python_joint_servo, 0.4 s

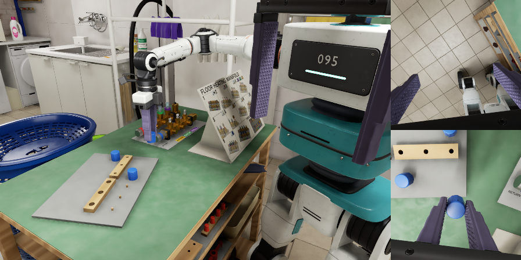R joints 96 86 -103 105 -91 83 -109, 381 -466 916, 0 1 -100, -78 -62 -1, 31. L joints 115 31 -81 79 -72 115 -127, 474 183 1207, 0 0 -100, 0 -100 0, 128. Torso joints 387. Base. Camera 737 354 1328, -51 -76 -41, -83 55 1
right.servo_j([1.683, 1.495, -1.805, 1.836, -1.589, 1.446, -1.903])
right.gripper.move(0.031)
left.servo_j([2.012, 0.549, -1.412, 1.371, -1.249, 2.012, -2.215])
left.gripper.move(0.128)
torso.move(0.387)
base.move(0.000, 0.000, 0.000)

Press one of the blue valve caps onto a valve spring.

right.servo_j([1.678, 1.754, -1.748, 1.863, -1.605, 1.510, -2.021])
right.gripper.move(0.025)
left.servo_j([2.012, 0.548, -1.413, 1.371, -1.250, 2.012, -2.215])
